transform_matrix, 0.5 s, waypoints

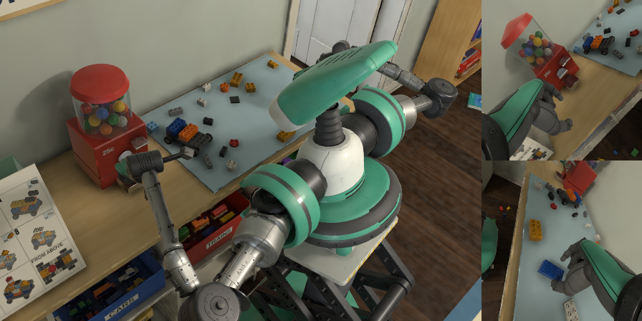R 379 -350 60, 0 0 -100, 59 81 0, 29, tips 15 17 124, 15 77 125, 6 44 74, -10 40 66, -21 39 60. L 393 335 179, 0 -1 -100, -92 38 0, 29, tips 15 -17 124, 15 -77 126, 6 -44 74, -10 -40 66, -22 -39 59. Base. Camera -280 829 1140, 42 -55 -72, -75 -66 6
right matrix: -0.810 0.587 -0.001 0.379 0.587 0.810 -0.003 -0.350 -0.001 -0.003 -1.000 0.060; gripper: 0.029; thumb: 0.015 0.017 0.124; index: 0.015 0.077 0.125; middle: 0.006 0.044 0.074; ring: -0.010 0.040 0.066; little: -0.021 0.039 0.060
left matrix: -0.383 -0.924 0.000 0.393 -0.924 0.383 -0.012 0.335 0.011 -0.005 -1.000 0.179; gripper: 0.029; thumb: 0.015 -0.017 0.124; index: 0.015 -0.077 0.126; middle: 0.006 -0.044 0.074; ring: -0.010 -0.040 0.066; little: -0.022 -0.039 0.059
base: 0.000 0.000 0.000

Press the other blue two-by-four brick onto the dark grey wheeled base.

right matrix: -0.810 0.587 -0.003 0.379 0.587 0.810 -0.004 -0.348 0.000 -0.005 -1.000 0.031; gripper: 0.019; thumb: 0.015 0.024 0.124; index: 0.015 0.070 0.125; ring: -0.010 0.040 0.065; little: -0.021 0.040 0.059
left thumb: 0.015 -0.016 0.125; little: -0.021 -0.039 0.059
